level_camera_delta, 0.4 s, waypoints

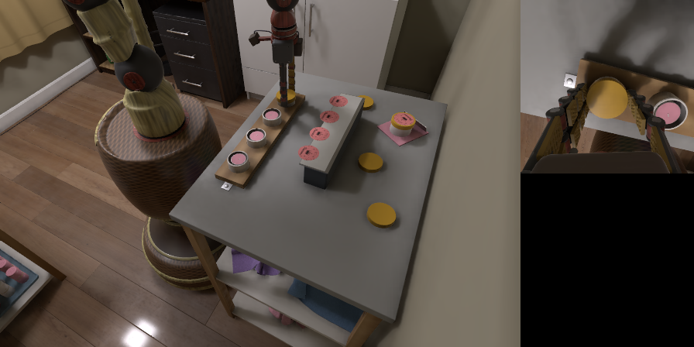R 36 553 780, 1 100 0, -18 0 -98, 57. Base. Camera 601, -6 76 65, 100 7 0

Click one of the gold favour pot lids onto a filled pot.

R500495500500500501511 B500500500
